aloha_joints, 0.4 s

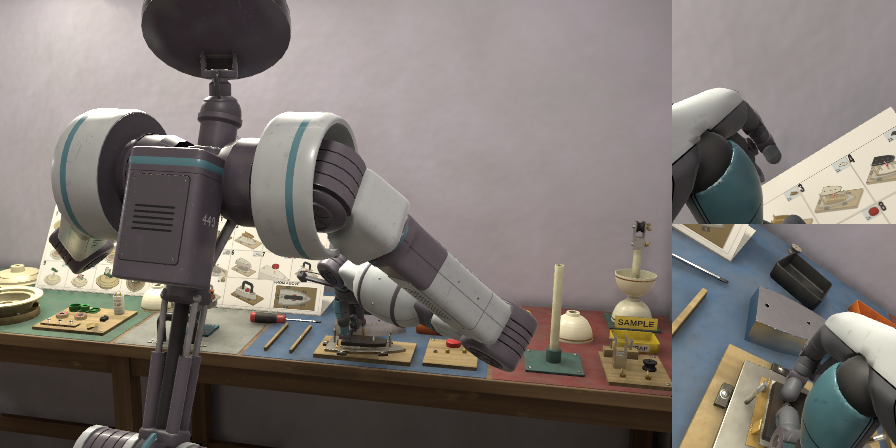R joints 59 35 -64 116 17 -86 67, 627 -50 35, -1 -2 -100, 100 -2 -1, 0, tips 24 44 133, 27 72 135, 9 54 89. L joints 68 44 -32 106 26 -76 40, 845 302 343, 36 4 -93, -93 -10 -36, 39, tips 22 -17 145, 22 -99 147, 9 -54 92. Torso joints 505. Base. Camera -988 -625 677, 92 35 -20, 36 -93 0
[1.187, 0.761, -0.564, 1.847, 0.452, -1.333, 0.700, 0.33, 0.022, -0.017, 0.145, 0.022, -0.099, 0.147, 0.009, -0.054, 0.092, 1.027, 0.618, -1.116, 2.028, 0.294, -1.503, 1.166, 0.00, 0.024, 0.044, 0.133, 0.027, 0.072, 0.135, 0.009, 0.054, 0.089, 0.505, 0.000, 0.000, 0.000]

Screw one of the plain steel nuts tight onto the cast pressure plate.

[1.187, 0.761, -0.564, 1.846, 0.452, -1.332, 0.700, 0.33, 0.022, -0.018, 0.146, 0.022, -0.098, 0.147, 0.009, -0.054, 0.092, 1.168, 0.765, -1.219, 1.954, 0.771, -0.996, 0.422, 0.00, 0.025, 0.048, 0.133, 0.027, 0.069, 0.135, 0.009, 0.054, 0.092, 0.505, 0.000, 0.000, 0.000]
